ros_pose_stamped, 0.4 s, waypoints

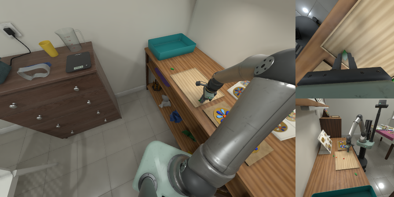R 531 -45 25, 0 -1 -100, 100 7 0, 20. Base. Camera -1 177 640, 52 21 -82, 38 -93 0
pose: {position: {x: 0.5306, y: -0.0447, z: 0.0245}, orientation: {x: 0.681, y: 0.732, z: -0.002, w: 0.002}}
gripper: {position: 0.0195}
base: {forward: 0.0000, left: 0.0000, turn_left: 0.000}

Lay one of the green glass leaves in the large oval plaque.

gripper: {position: 0.0124}
base: {forward: -0.0001, left: 0.0000, turn_left: 0.000}
